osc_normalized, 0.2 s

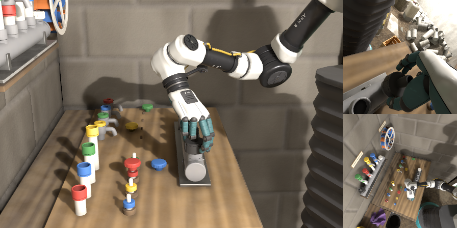R 353 -290 119, 1 0 -100, -18 98 0, 59, tips 15 9 124, 24 84 125, 6 84 125, -10 40 66, -21 39 59. Base. Camera 831 610 552, -39 -86 -33, -91 42 0

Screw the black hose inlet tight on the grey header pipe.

[0.006, -0.002, -0.003, 0.009, -0.005, 0.007, -0.24, 0.000, 0.000, 0.000, 0.000, 0.000, 0.000, 0.000, 0.000, 0.000, 0.000, 0.000, 0.000, 0.000, 0.000, 0.000, 0.000, 0.000, 0.000]
